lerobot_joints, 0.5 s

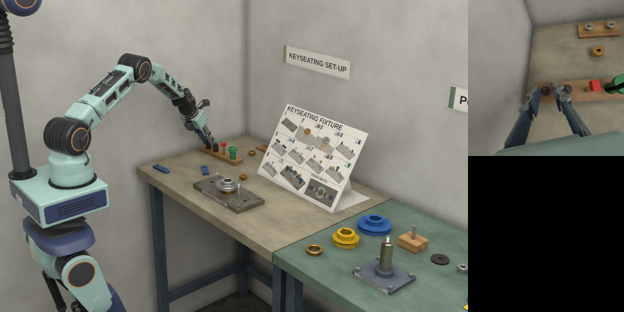R joints -21 62 5 66 -25 20 -153, 760 291 57, 54 14 -83, 26 -97 0, 30. Torso joints 426. Base. Camera -615 -1649 988, 57 73 -39, 79 -62 -1
{"j1.pos": -20.8, "j2.pos": 62.4, "j3.pos": 5.0, "j4.pos": 65.6, "j5.pos": -24.7, "j6.pos": 20.0, "j7.pos": -152.6, "grip.pos": 22, "t1.pos": 425.7, "forward.pos": 0.0, "left.pos": 0.0, "turn_left.pos": 0.0}

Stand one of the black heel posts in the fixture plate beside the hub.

{"j1.pos": -20.7, "j2.pos": 62.4, "j3.pos": 5.0, "j4.pos": 65.6, "j5.pos": -24.7, "j6.pos": 20.0, "j7.pos": -152.6, "grip.pos": 8, "t1.pos": 425.7, "forward.pos": 0.0, "left.pos": -0.1, "turn_left.pos": 0.0}
